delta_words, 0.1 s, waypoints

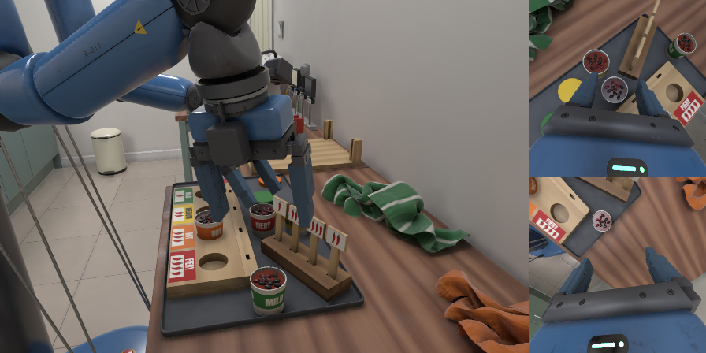R -7 192 360, 16 98 8, 93 -12 -35, 94. L -9 306 642, 52 74 -43, -63 0 -77, 67. Base. Camera 400, -1 39 92, 100 1 0

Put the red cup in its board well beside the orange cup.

R left 1 L right 1 down 1 away 2 tipaway 0 B500500500
